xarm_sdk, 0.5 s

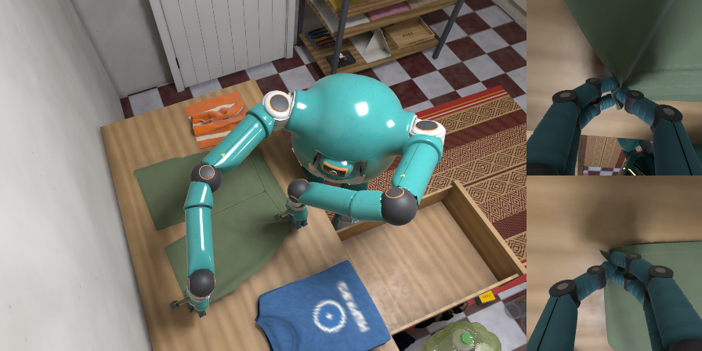R 679 -327 850, 9 -22 -97, -69 -71 10, 0, tips 0 -7 145, 12 4 147, -12 1 146. L 312 -99 840, -4 -2 -100, -70 -71 4, 0, tips 0 9 145, 12 -4 145, -12 -5 145. Base. Camera 869 -17 2103, -48 -16 -86, -28 96 -2
right.set_servo_cartesian([679.1, -326.9, 849.8, 174.0, -12.5, -42.9])
right.set_gripper_position(0)
right.move_thumb(0.0, -6.9, 144.8)
right.move_index(11.5, 3.7, 147.2)
right.move_middle(-11.5, 0.8, 145.6)
left.set_servo_cartesian([311.8, -98.7, 839.7, 177.7, 0.6, -44.9])
left.set_gripper_position(0)
left.move_thumb(0.0, 9.5, 144.7)
left.move_index(11.5, -3.9, 145.5)
left.move_middle(-11.5, -4.8, 144.9)
base.move(0.0, 0.0, 0.0)

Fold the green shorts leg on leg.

right.set_servo_cartesian([676.8, -328.9, 860.5, 175.1, -12.6, -43.6])
right.move_thumb(0.0, 17.6, 129.7)
right.move_index(11.5, -18.5, 134.7)
right.move_middle(-11.5, -16.8, 136.0)
left.set_servo_cartesian([311.4, -99.3, 844.6, 178.4, 0.6, -44.9])
left.move_thumb(0.0, -15.3, 130.0)
left.move_index(11.5, 13.9, 136.4)
left.move_middle(-11.5, 11.2, 136.9)
base.move(0.0, 0.1, 0.0)
